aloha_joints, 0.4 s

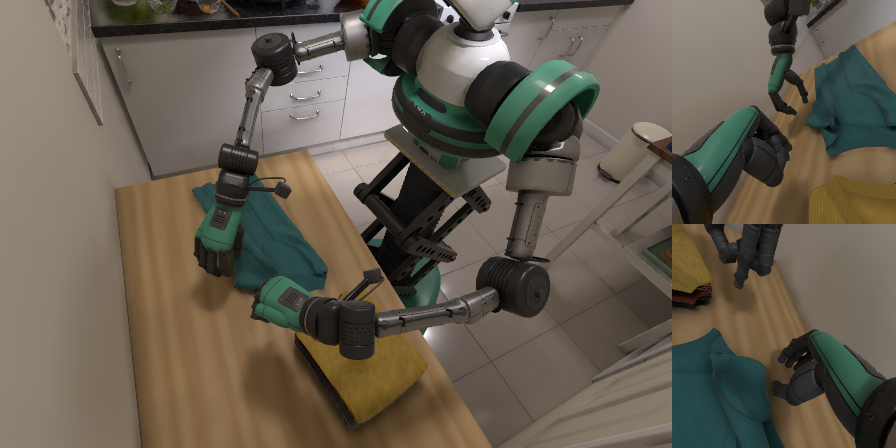R joints 79 28 -86 82 62 -46 24, 589 4 850, 1 4 -100, 79 61 3, 30, tips 15 24 124, 21 69 125, 4 69 125, -12 70 122, -28 72 110. L joints 39 35 -21 85 86 -69 -55, 566 159 887, 13 -29 -95, -36 87 -32, 0, tips 21 -45 80, 17 -48 124, 6 -44 75, -10 -40 66, -22 -39 59. Torso joints 250. Base. Camera 687 429 1485, -43 -49 -76, -83 55 11
[0.680, 0.604, -0.375, 1.487, 1.494, -1.212, -0.954, 0.00, 0.021, -0.045, 0.080, 0.017, -0.048, 0.124, 0.006, -0.044, 0.075, -0.010, -0.040, 0.066, -0.022, -0.039, 0.059, 1.379, 0.481, -1.508, 1.435, 1.074, -0.804, 0.421, 0.31, 0.015, 0.024, 0.124, 0.021, 0.069, 0.125, 0.004, 0.069, 0.125, -0.012, 0.070, 0.122, -0.028, 0.072, 0.110, 0.250, 0.000, 0.000, 0.000]

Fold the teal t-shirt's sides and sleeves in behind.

[0.761, 0.548, -0.398, 1.332, 1.582, -1.337, -1.152, 0.00, 0.022, -0.044, 0.080, 0.017, -0.048, 0.125, 0.006, -0.044, 0.075, -0.010, -0.040, 0.066, -0.022, -0.039, 0.060, 1.366, 0.392, -1.517, 1.335, 1.124, -0.796, 0.317, 0.31, 0.015, 0.024, 0.124, 0.021, 0.070, 0.125, 0.004, 0.069, 0.125, -0.013, 0.070, 0.122, -0.028, 0.072, 0.110, 0.250, 0.000, 0.000, 0.000]
